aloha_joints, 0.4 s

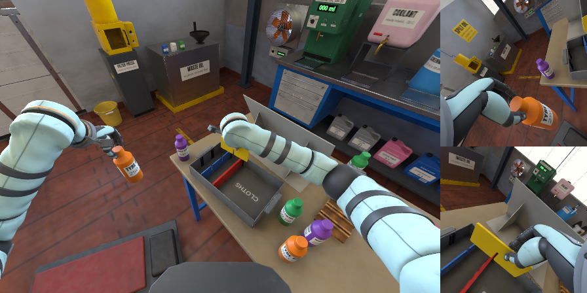R joints 57 24 -52 95 70 -132 149, 522 -67 1044, 11 13 -99, 79 -62 0, 0, tips 13 33 104, 18 43 105, 2 44 105. L joints 24 51 -1 129 91 -130 87, 421 311 1132, 0 0 -100, -100 -9 0, 21, tips 13 -23 104, 18 -58 105, 4 -55 105. Torso joints 371. Base. Head 0 45. Camera 87 2 1503, 69 0 -72, 0 -100 0
[0.425, 0.896, -0.016, 2.256, 1.595, -2.277, 1.524, 0.26, 0.013, -0.023, 0.104, 0.018, -0.058, 0.105, 0.004, -0.055, 0.105, 1.002, 0.422, -0.903, 1.665, 1.214, -2.306, 2.596, 0.00, 0.013, 0.033, 0.104, 0.018, 0.043, 0.105, 0.002, 0.044, 0.105, 0.371, 0.000, 0.000, 0.000, 0.001, 0.785]

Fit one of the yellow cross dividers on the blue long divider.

[0.427, 0.899, -0.018, 2.258, 1.600, -2.279, 1.530, 0.08, 0.015, -0.043, 0.098, 0.016, -0.041, 0.099, 0.004, -0.051, 0.104, 1.095, 0.254, -0.962, 1.323, 1.062, -2.112, 2.542, 0.00, 0.019, 0.067, 0.083, 0.015, 0.021, 0.091, 0.005, 0.032, 0.098, 0.371, 0.000, 0.000, 0.000, 0.001, 0.785]
